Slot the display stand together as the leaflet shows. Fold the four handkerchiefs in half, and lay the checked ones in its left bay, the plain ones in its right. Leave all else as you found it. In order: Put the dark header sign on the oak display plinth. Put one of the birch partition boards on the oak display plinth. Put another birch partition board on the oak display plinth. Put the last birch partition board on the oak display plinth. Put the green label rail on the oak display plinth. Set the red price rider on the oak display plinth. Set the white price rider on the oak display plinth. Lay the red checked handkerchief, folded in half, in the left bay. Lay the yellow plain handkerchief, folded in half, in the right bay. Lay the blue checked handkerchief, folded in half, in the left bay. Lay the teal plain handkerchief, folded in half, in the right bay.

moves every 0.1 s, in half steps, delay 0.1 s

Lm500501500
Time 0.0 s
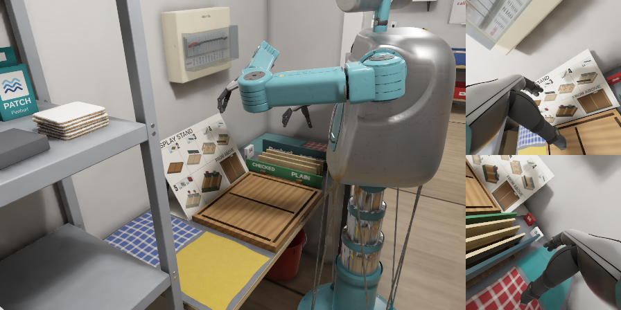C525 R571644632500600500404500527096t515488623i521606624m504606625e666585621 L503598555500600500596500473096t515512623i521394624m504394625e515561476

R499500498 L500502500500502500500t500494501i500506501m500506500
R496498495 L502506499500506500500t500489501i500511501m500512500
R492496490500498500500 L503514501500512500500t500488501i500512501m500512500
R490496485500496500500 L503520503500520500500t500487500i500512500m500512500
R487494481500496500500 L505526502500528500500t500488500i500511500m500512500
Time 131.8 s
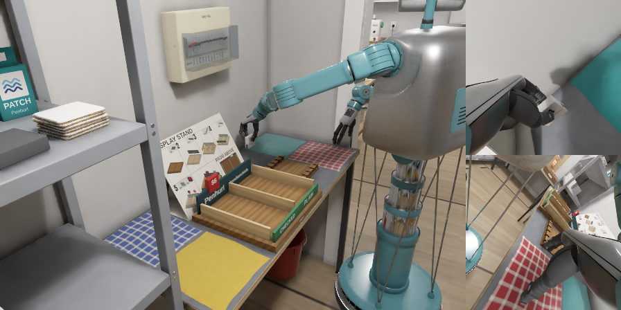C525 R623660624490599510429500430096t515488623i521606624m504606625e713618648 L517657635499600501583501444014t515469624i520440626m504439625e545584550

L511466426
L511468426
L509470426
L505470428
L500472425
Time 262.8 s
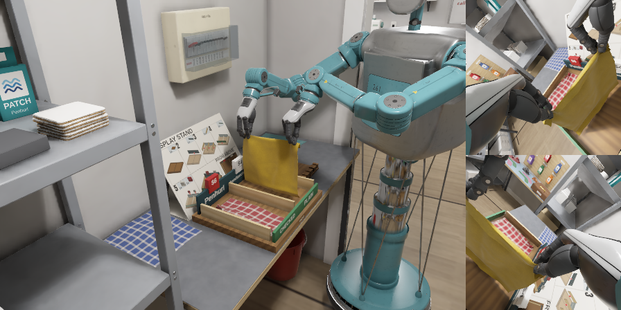C525 R510623555500600500444500417000t514536626i522548625m504548626e569599625 L548619528500600500579500562000t514464626i522451625m504453626e610582485

R511500517 L513500519e494490507
R511500517 L513498519e494488507
R511500519 L513500519e494488507
R513502519 L513502519e494490507
R511502519 L513500519e495490508
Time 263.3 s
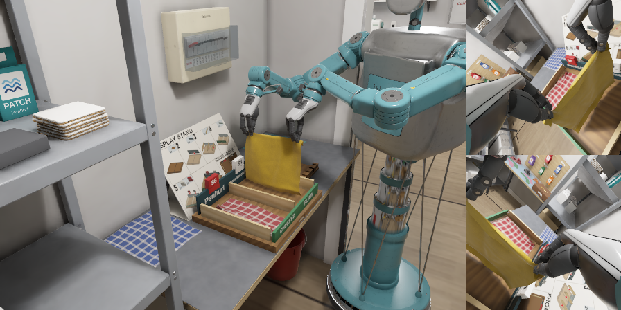C525 R514623560500600500445500417000t514536626i522548625m504548626e571601630 L552619533500600500579500562000t514464626i522451625m504453626e609580486

R511502519 L511500519e495490508
R511500517 L513500519e493488509
R511500519 L513500519e493488509
R511500519 L513500519e493488509
R511504517 L513502519e493490511
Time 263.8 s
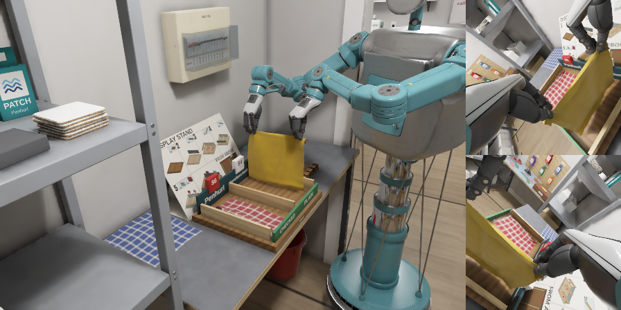C525 R517623565500600500445500417000t514536626i522548625m504548626e573603635 L555619538500600500579500562000t514464626i522451625m504453626e607577488

R510508515 L513504517e495490510
R505512509 L509512514e496492508
R501516502 L505518507e497496503
R495518493 L499518496
R491514486 L493514488
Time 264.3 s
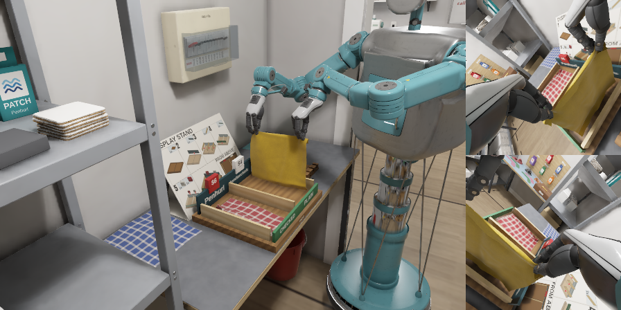C525 R518626567500600500445500417000t514536626i522548625m504548626e574605637 L557622542500600500579500562000t514464626i522451625m504453626e606575489

R489510483 L490514485
R490510485 L489512483
R489512487 L489512483
R490514485 L489514483
R490514485 L490514485
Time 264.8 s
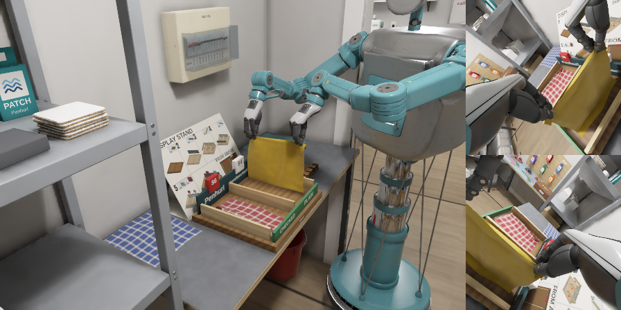C525 R516629563500600500445500417000t514536626i522548625m504548626e573605633 L555625537500600500579500562000t514464626i522451625m504453626e608577487

R491514486 L491514486
R491512488 L491512488
R492510490 L493510488
R495508493 L495508491
R498504494 L496506495
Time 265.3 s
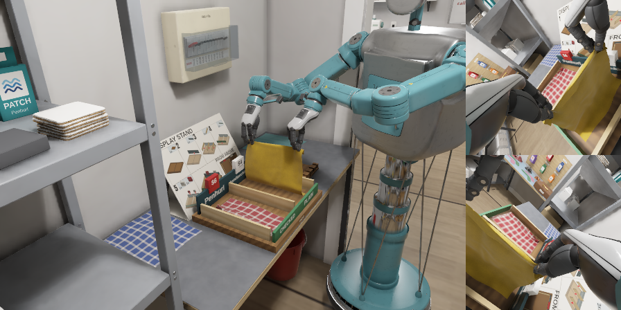C525 R513632560500600500445500417000t514536626i522548625m504548626e573605630 L552629534500600500579500562000t514464626i522451625m504453626e608578485

R499502498
hold
hold
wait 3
R497502499 L499502498
R497506497 L498506494
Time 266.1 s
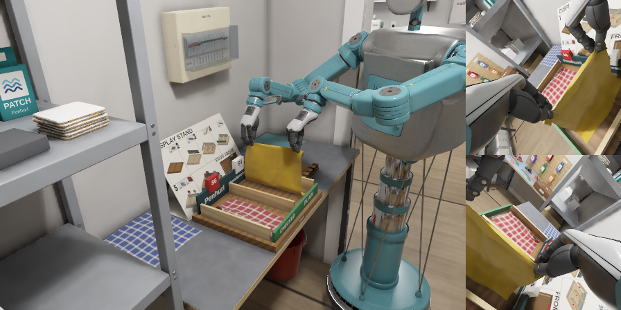C525 R513633560500600500445500417000t514536626i522548625m504548626e573605629 L552629533500600500579500562000t514464626i522451625m504453626e609578485

R495510491 L494512489
R491516488 L493518486498500501500
R490520485 L489522483
R487522483 L487524481
R487522483 L487524481
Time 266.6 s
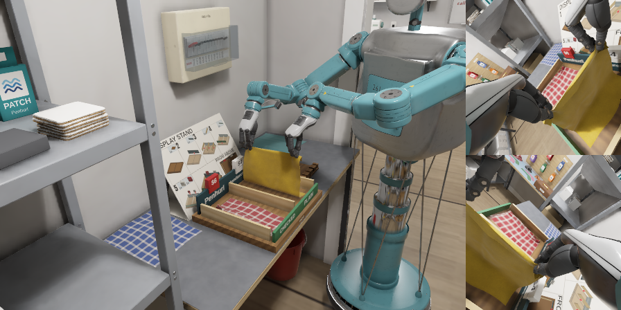C525 R511637556500600500445500417000t514536626i522548625m504548626e573605626 L549634530500600500579500562000t514464626i522451625m504453626e610580484

R489524483 L489524481
R489524483 L489524481
R487522483 L488524479e504502494
R487522483 L487524481
R489524483 L487524481
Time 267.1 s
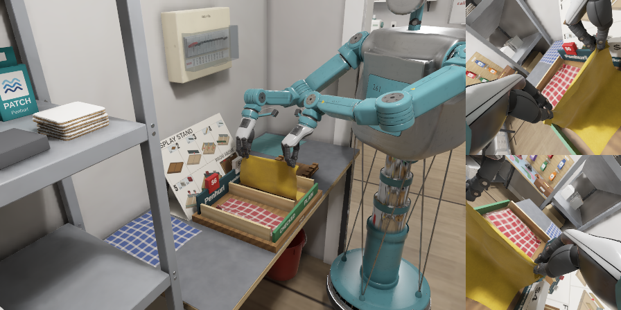C525 R508644551500600500445500417000t514536626i522548625m504548626e572604620 L546641525500600500579500562000t514464626i522451625m504453626e611582483

R487524483 L489526481
R487522481498502501500 L489526481
R489524483 L490528485
R491526486 L493530488
R492528490 L495530493
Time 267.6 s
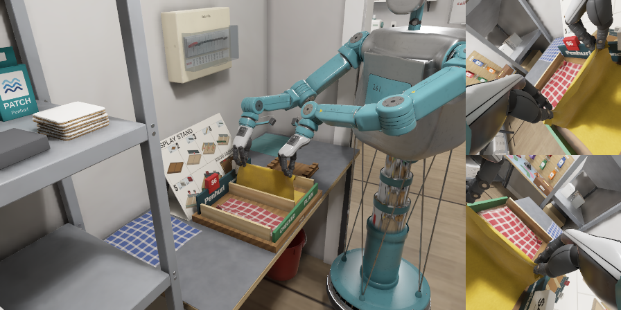C525 R505650547500600499444500417000t514536626i522548625m504548626e572603613 L543648520500600500579500562000t514464626i522451625m504453626e612585483

R495528493 L500532500
R497530499 L505532507
R501530504 L508530510
R508528510 L510528515
R509526514 L513526519e499508513
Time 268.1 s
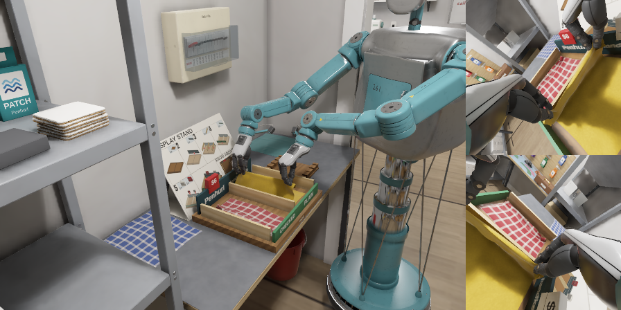C525 R505658547500600499444499417000t514536626i522548625m504548626e573604612 L544656522500600500579500562000t514464626i522451625m504453626e613590486

R511524517 L514524520
R511520519 L514520520
R515518522 L517520522
R515516522 L517518523
R515516522 L515516522
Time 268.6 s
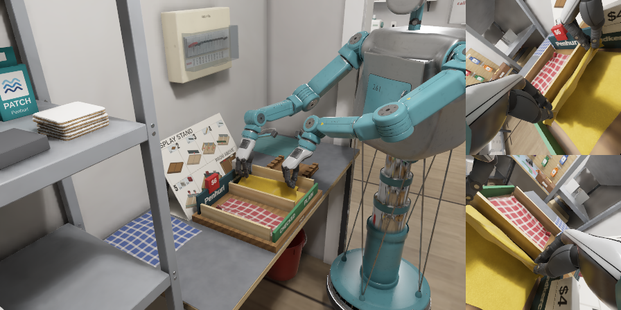C525 R508664552500600499444499417000t514536626i522548625m504548626e576609617 L548662528500600500578501562000t514464626i522451625m504453626e613593489

R512514521 L514514520
R510510515 L511512517
R509508512 L509510514
R505506509 L507508508
hold
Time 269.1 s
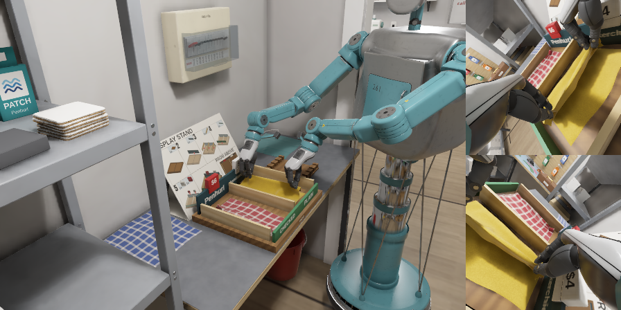C525 R511666556500600499444499417000t514536626i522548625m504548626e579611622 L551665532500600500579500562000t514464626i522451625m504453626e614595492

R501500502
L500500500
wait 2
R501502502 L501500502
R501502504 L504502505
R505504509 L505506509
R507506514 L509508514
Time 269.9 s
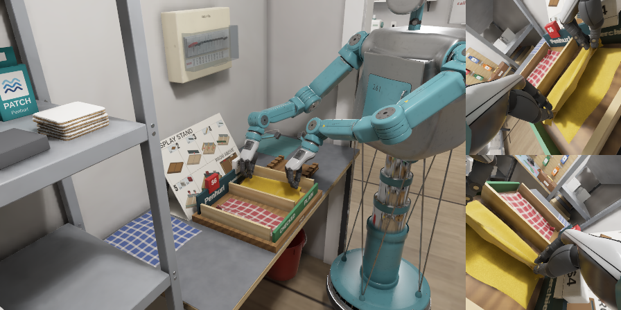C525 R511667557500600499444499417000t514536626i522548625m504548626e579612623 L552666533500600500579500562000t514464626i522451625m504453626e614596493

R509508518502498499500 L510510515
R511508519 L511510517
R513508519 L513512519502498499500
R511510519 L513510519502496499500
R511510519 L511510517500494500500e507518519
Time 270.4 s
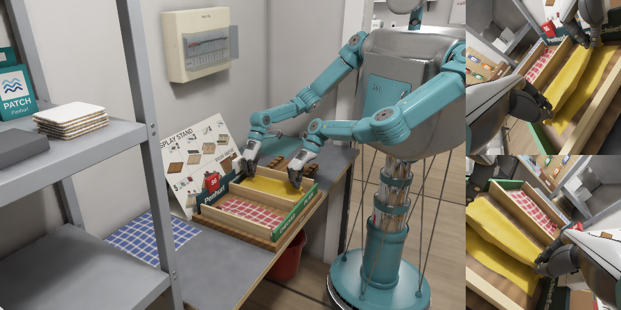C525 R515669562500600500445500417000t514536626i522548625m504548626e582614628 L554668537500600500578500563000t514464626i522451625m504453626e615598496

R510508515 L510510515500494500500e510522520
R509508514 L509508514499494498500e509518518
R506504511 L508504510500494500500e507514514
R505504507 L505504507e508514510
R501502504 L503502503500498500500e507512508
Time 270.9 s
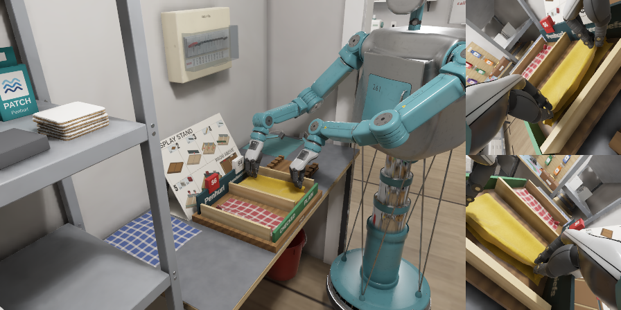C525 R517671566500600500445500417000t514536626i522548625m504548626e584615631 L557670541500600500574500567000t514464626i522451625m504453626e617603500

R501502502 Le504508505
hold
L500502500
hold
L500500500
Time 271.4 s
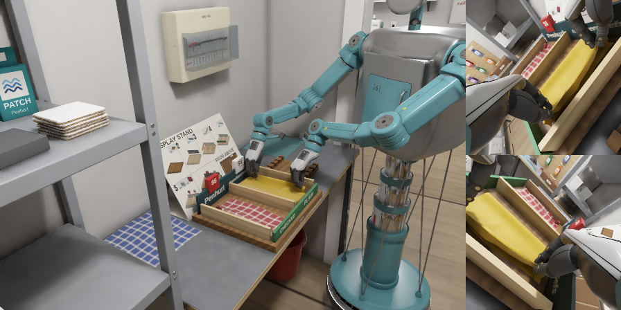C525 R517671566500600500445500417000t514536626i522548625m504548626e584615631 L557671541500600500574500567000t514464626i522451625m504453626e618604501

L499500498
R497502499 L499502496e505508502
R496504495 L496504495498498501500e508512504
R497506493 L495508493e508512504
R495506493 L495508493500498500500
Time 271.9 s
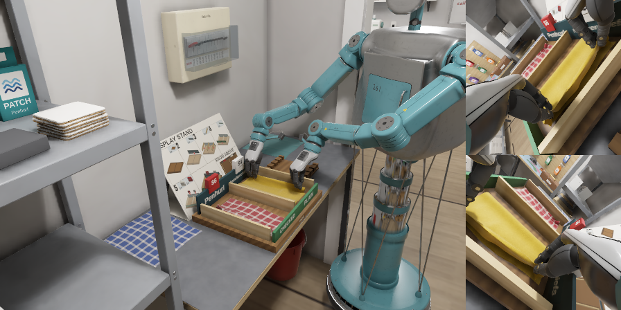C525 R517672565500600500445500417000t514536626i522548625m504548626e584615630 L556672540500600499573500568000t514464626i522451625m504453626e619606501

R495506493 L495506493
R495506491 L495508491500498500500
R495506491 L495508491500496500500
R495506491 L495508493
R495506493 L495508493501498502500
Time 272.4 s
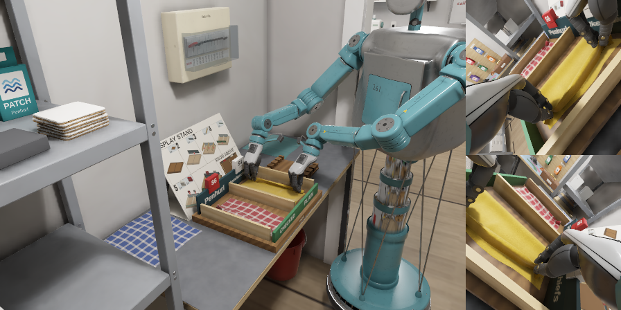C525 R515674563500600500445500417000t514536626i522548625m504548626e582615627 L555674538500600500572500570000t514464626i522451625m504453626e619606502

R495506493 L495508493500498500500
R496508495 L497508493500498500500
R497506497 L499506496500498500500
R497504497 L499504498
hold
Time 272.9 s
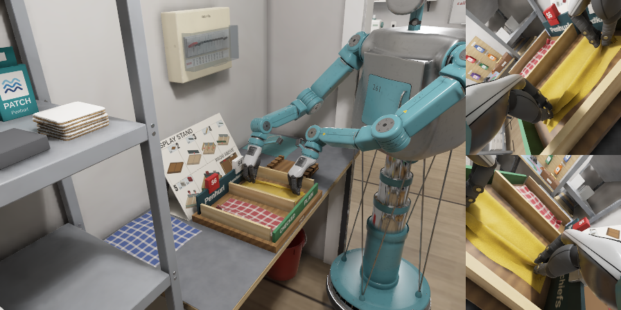C525 R514675562500600500445500417000t514536626i522548625m504548626e582614625 L554675537500600500570500571000t514464626i522451625m504453626e619606502

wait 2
R501500502t501510497i499496499m500499499 Lt501490497i499504499m501501499
R501500504t501501498i500507501m500509500 L501500502t501500498i500494501m500491500
R502500506t501490499i500518501m500519500 L503500503t501510499i500482501m500482500
Rt501486499i500521501m500521499 L504500505t500514500i500481501m500479500
R503500503500502500500i499518499m500514499 Lt500513500i499484500m500486499
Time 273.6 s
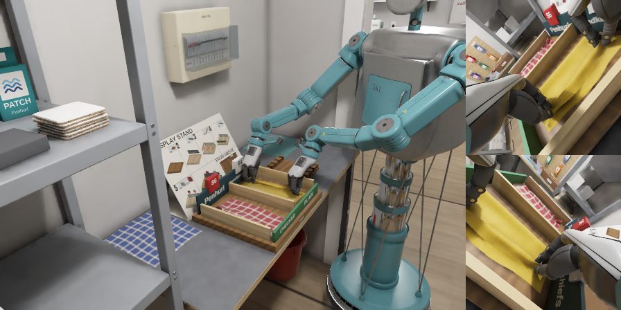C525 R514675562500600500445500417012t515532625i522557627m504560626e582615626 L554675537500600500570500571012t515468624i522441626m504441626e619607503

R503500503m500507500 L501500504m500492500
R503500503t500498500i500504499 L501500504i500497499
Rm500501500 L501500504
R501500502
hold
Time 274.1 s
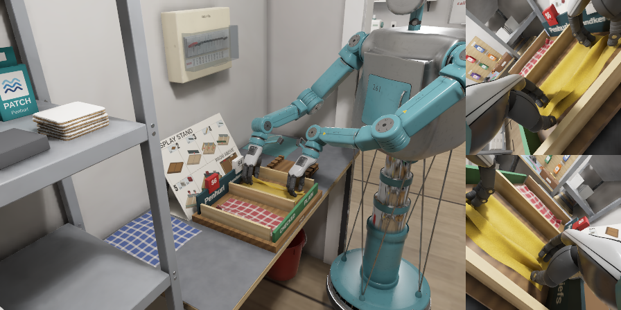C525 R515675563500600500444500417033t515523625i521571625m504571625e583615627 L555675538500600500571500571033t515477624i521430625m504430626e620607503

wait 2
R500498500 L500498500
R500494500 L500494500
R499488498 L499486498
R499480496 L499480496
R496472495 L498474494
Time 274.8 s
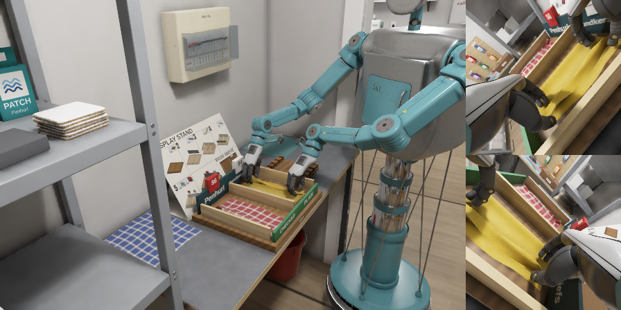C525 R515673563500600500444500417033t515523625i521571625m504571625e582615627 L555673538500600500570500571033t515477624i521430625m504430626e619606502

R496466495 L496466495
R499460496 L496460495
R499458496 L496458495
R499472496 L499474498
L500490500
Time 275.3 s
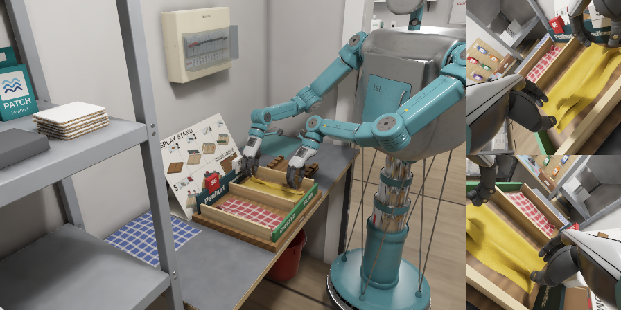C525 R514664561500600500444500417033t515523625i521571625m504571625e581613628 L554664537500600500571500571033t515477624i521430625m504429626e618603498

hold
hold
R501504502 L500504500
R501506502500498500500 L498506501500498500500
R503512501502498499500 L497512503502498499500
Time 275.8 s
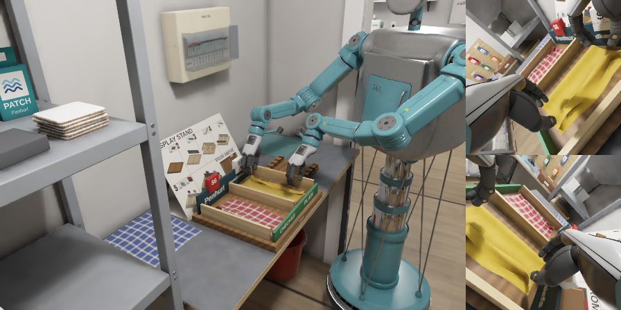C525 R514664562500600500444500417033t515523625i521571625m504571625e581613628 L554664537500600500570500571033t515477624i521430625m504429626e618604499

R505516502502498499500 L496516506502496499500
R508520504502496499500 L496520506501496497500
R508524504 L496524506501496497500e498498518
R508524504501496497500 L498526507504496499500
R507524502503496497500 L498524505504494499500
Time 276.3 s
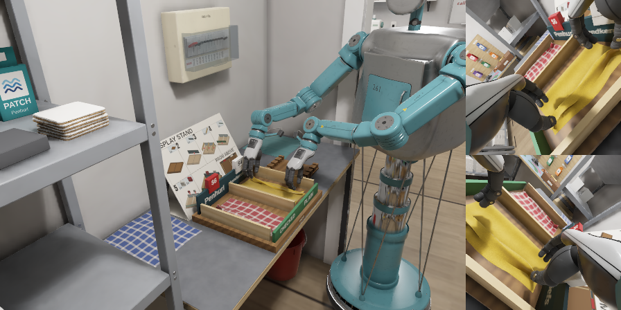C525 R516669562501600502447502415033t515523625i521571625m504571625e582614628 L553669538502600501568498573033t515477624i521430625m504429626e618604503

R504522500 L497522503
R504522500 L497520503
R503520501 L498518501
R501514502 L500514500
R500508500 L500510500
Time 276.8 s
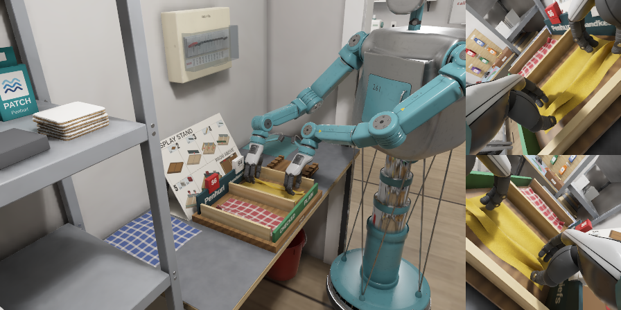C525 R517674563502600503448504415033t515523625i521571625m504571625e582615627 L552674539502600503566497575033t515477624i521430625m504429626e618605507

R500506500 L501506502
R500504500
hold
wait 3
R500502500 L500502500
hold
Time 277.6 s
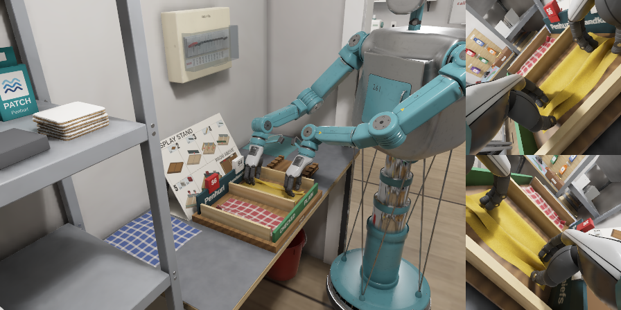C525 R517676563502600503448504415033t515523625i521571625m504571625e582615626 L553676539502600503566497575033t515477624i521430625m504429626e618606507

R500502500 L500502500
R500502500 L500502500
R500504500 L500502500
L500502500
R500502500 L499504498
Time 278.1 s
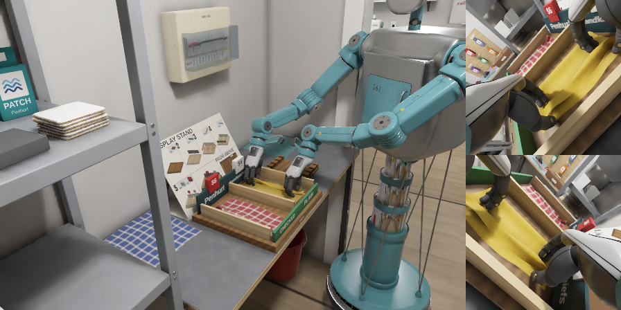C525 R517676563502600503448504415033t515523625i521571625m504571625e582615626 L552676539502600503566497575033t515477624i521430625m504430626e619606507

R499502496 L499502496
R497504493 L498502494i500499500m501499500
R495504491 L495502491m501498500
R495504491 L494502489
R497502493i500501501m500501501 L495502491m500498500
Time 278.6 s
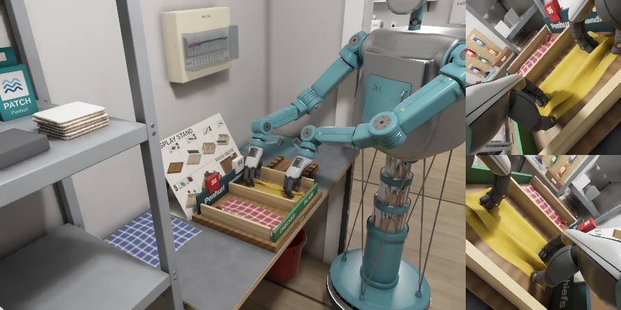C525 R516677561502600503448503415033t515523625i521570625m504570625e582614624 L552676538502600503566497575033t515477624i521430625m505429625e618606507

R497502493m500502501 L495502491
R495502493 L497502491i500498501
R495504491 L497502491
R497504491 L495502491
R497502493m501502500 L495504491m499500500
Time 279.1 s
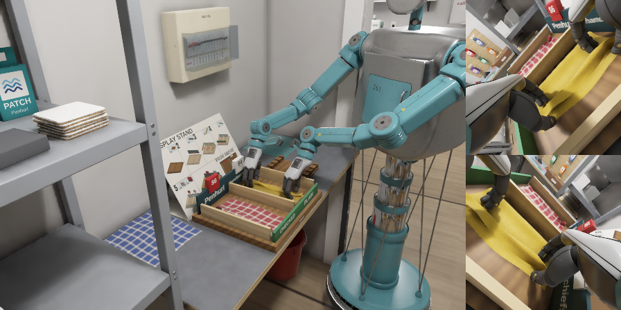C525 R515676559502600503448503415033t515523625i521570625m504571625e581613621 L550676536502600503566497575034t515477624i521430626m504428625e618605506

Ri500502500 L497504493i500498500m500501500
R497504499 Li500497500
hold
R500502500
Rm499500501
hold
L500502500
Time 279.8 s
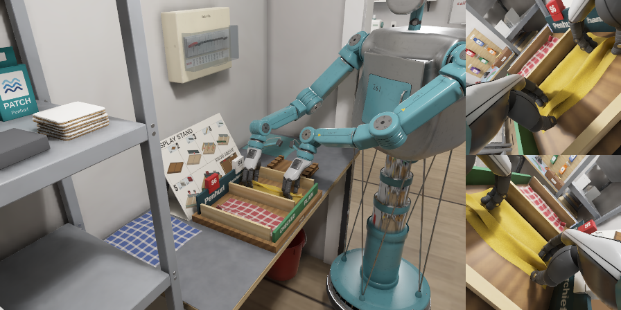C525 R515676558502600503448503415034t515523625i521571625m504571625e580613621 L550676535502600503566497575033t515478624i521429625m504429625e618605505

R500500500 L500500500
R501496502 L500496500
R502494506 L503496501
R505496507i500499500 L505496507i499500500
R505498509 L505498509i500501500
R506498511m500500499 L505498509
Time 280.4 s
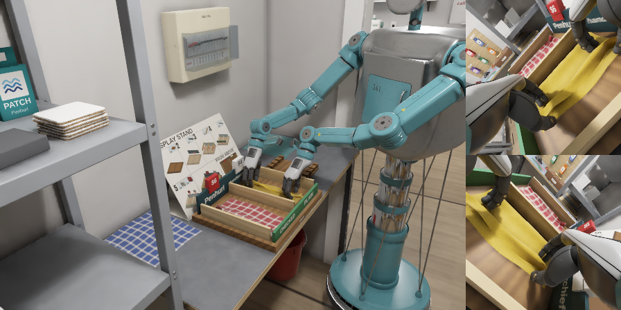C525 R516676559502600503448504415034t515523625i521571625m504572626e581614623 L551675536502600503566497575034t515478624i521428625m504429625e618605505

R505494509 L505496509i500501500
R505494509 L505494509i500501500
R505492507 L505494507
R505494507 L505494507
R505494509 L505494509
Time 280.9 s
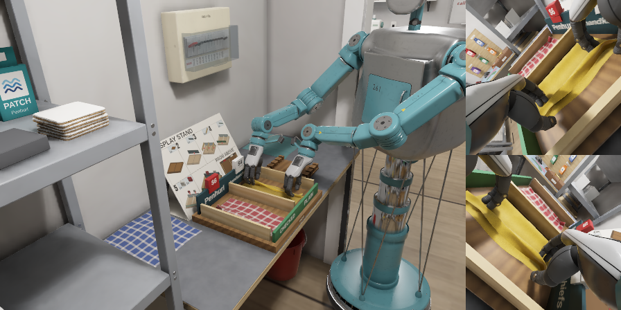C525 R517674562502600503448503415034t515523625i521571625m504571625e582614626 L552674538502600503566497575034t515478624i521429625m504429625e618605505

R506496511 L506494511
R505496509 L506496511
R505498507 L505498509
R503500503 L504500505
hold
